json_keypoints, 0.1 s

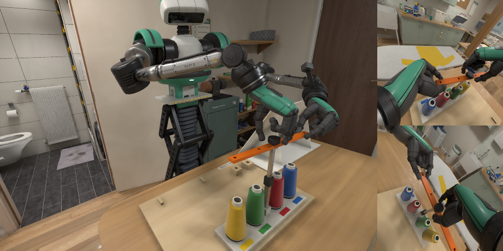R 621 -149 266, -2 -1 -100, 86 51 -2, 22, tips 15 21 124, 15 73 126, 6 44 74, -10 40 66, -22 39 59. L 639 -31 253, -16 -80 -58, -98 20 0, 5, tips 16 -33 124, 16 -61 126, 7 -45 63, -10 -43 56, -22 -42 51. Base. Camera 842 -545 464, -78 51 -36, 56 83 -5
{"right": {"points": [622.8, -148.5, 386.5, 602.5, -159.9, 266.8, 639.0, -138.5, 266.1], "thumb": [15.2, 20.8, 124.1], "index": [15.3, 72.7, 125.6], "middle": [6.5, 43.6, 73.7], "ring": [-9.6, 40.1, 66.2], "little": [-21.5, 39.4, 59.3]}, "left": {"points": [657.5, 64.9, 321.9, 626.5, -28.9, 252.7, 650.6, -33.7, 252.8], "thumb": [16.0, -33.4, 124.3], "index": [15.7, -60.9, 125.6], "middle": [6.6, -45.1, 62.7], "ring": [-10.2, -42.7, 55.5], "little": [-22.0, -42.1, 51.0]}, "base": [0.0, 0.0, 0.000]}

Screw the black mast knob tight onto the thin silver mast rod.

{"right": {"points": [624.7, -149.3, 387.3, 611.2, -166.9, 267.5, 635.3, -132.7, 267.1], "thumb": [15.3, 20.9, 124.2], "index": [15.2, 72.4, 125.6], "middle": [6.4, 43.6, 73.0], "ring": [-9.6, 40.1, 66.4], "little": [-21.3, 39.5, 59.5]}, "left": {"points": [657.8, 65.5, 321.9, 628.8, -28.7, 252.7, 648.4, -32.7, 252.8], "thumb": [17.0, -49.8, 119.1], "index": [18.3, -44.4, 119.8], "middle": [6.6, -45.2, 62.7], "ring": [-10.3, -42.9, 55.2], "little": [-21.6, -42.0, 51.0]}, "base": [0.2, -0.1, 0.000]}
